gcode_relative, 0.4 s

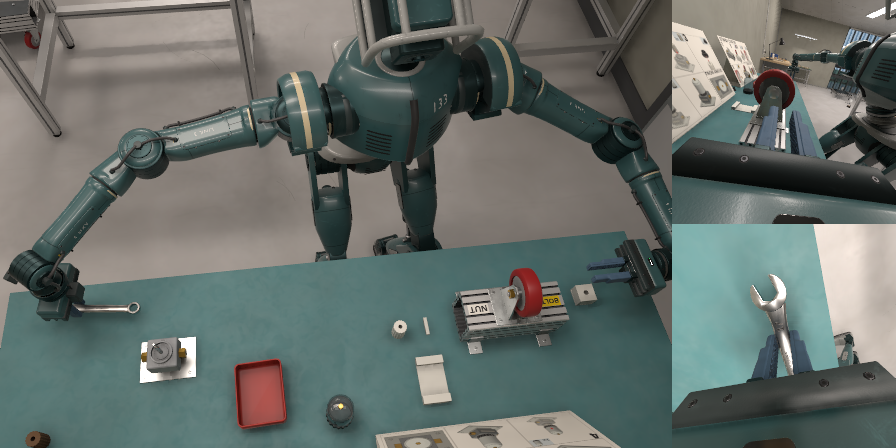R 246 -776 46, 0 0 -100, -97 25 0, 18. L 490 307 177, -12 -99 3, -99 12 -2, 17. Base. Camera 778 -345 1204, -45 14 -88, 25 97 2

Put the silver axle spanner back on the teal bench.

T1 G91 G1 X0.5 Y-0.8 Z-4.5 A0.0 B0.0 C0.0 S0.0
